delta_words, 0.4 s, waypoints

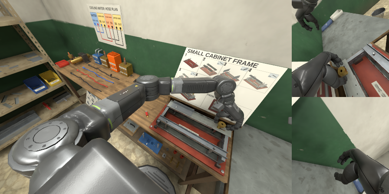R 620 341 104, 53 84 4, 77 -51 39, 33, tips 15 23 124, 24 70 125, 7 71 125, -10 40 66, -22 39 60. L 383 454 239, 0 100 1, -80 0 59, 39, tips 16 -19 124, 23 -74 125, 6 -73 125, -10 -41 61, -22 -40 55. Base. Head 34 46. Camera 578, -1 72 69, 100 1 0

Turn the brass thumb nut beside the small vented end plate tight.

R right 0 close 1t500500500i500500500m500499500r500501499l500500500 L left 1 down 1 away 1 ccw 27 close 1t499499500i501500500m500500500r500500504l500500503 B500500500
